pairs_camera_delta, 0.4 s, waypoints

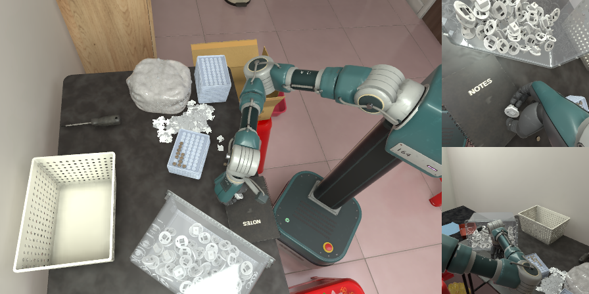R 54 151 973, 36 22 91, -79 59 17, 29, tips 15 24 124, 24 68 125, 7 69 125, -10 40 66, -22 39 59. Camera 949, 10 -49 -87

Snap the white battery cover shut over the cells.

position x=+0 y=+2 z=+4 rotation rx=+0.1 ry=+0.0 rz=+0.0 grip=-7 thumb thumb_x=+1 thumb_y=+4 thumb_z=+0 index index_x=+0 index_y=-3 index_z=+0 middle middle_x=+0 middle_y=-4 middle_z=+0 ring ring_x=+0 ring_y=+0 ring_z=-4 little little_x=+1 little_y=+0 little_z=-3
